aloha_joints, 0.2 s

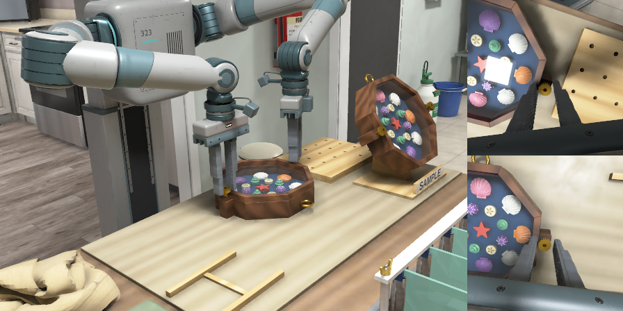R joints 96 41 -105 113 -91 78 -107, 554 -192 85, 0 0 -100, -3 -100 0, 30. L joints 107 21 -121 108 -81 62 107, 552 73 85, 0 0 -100, -43 90 0, 29. Torso joints 655. Base. Camera 1359 -962 566, -66 66 -34, 72 69 -5
[1.873, 0.363, -2.105, 1.889, -1.417, 1.089, 1.860, 0.23, 1.669, 0.708, -1.829, 1.969, -1.581, 1.360, -1.862, 0.23, 0.655, 0.000, 0.000, 0.000]

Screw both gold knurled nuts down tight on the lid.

[1.893, 0.351, -2.136, 1.887, -1.399, 1.061, 2.438, 0.23, 1.667, 0.707, -1.830, 1.967, -1.580, 1.359, -2.448, 0.23, 0.655, 0.000, 0.000, 0.000]
